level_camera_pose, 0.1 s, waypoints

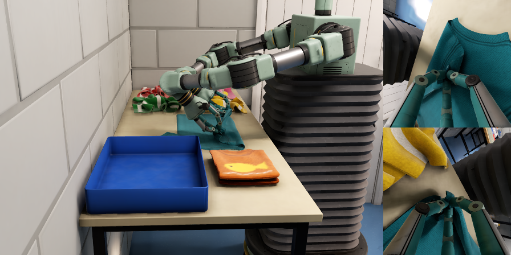R 154 469 1678, 80 59 6, 35 -37 -86, 3, tips 0 -5 146, 9 6 145, -9 8 146. L 94 462 1382, 68 73 6, -34 39 -85, 2, tips 0 7 147, 7 -7 147, -9 -6 146. Base. Camera 506, 0 31 95, 100 -1 0
R539617670580559506535463414003t500500500i500500500m500500500 L523615595568573506466539415002t500500500i500500500m500500500 B500500500

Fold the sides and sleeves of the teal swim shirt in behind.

R538618670581558508535463414043t500531474i466480467m538475462 L522617595570571506467540415047t500466473i463524460m537522463
